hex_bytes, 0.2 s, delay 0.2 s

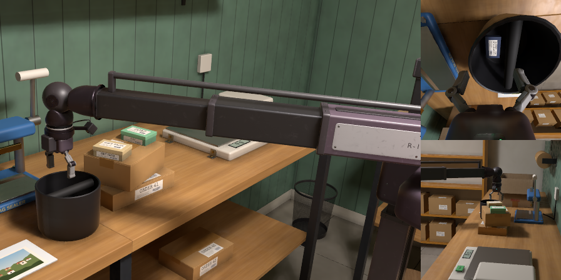R -333 545 1150, 0 100 0, 79 1 -62, 70. Camera 1581, 3 35 94, 100 -7 0

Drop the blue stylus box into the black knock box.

8017FF6F7800800800000
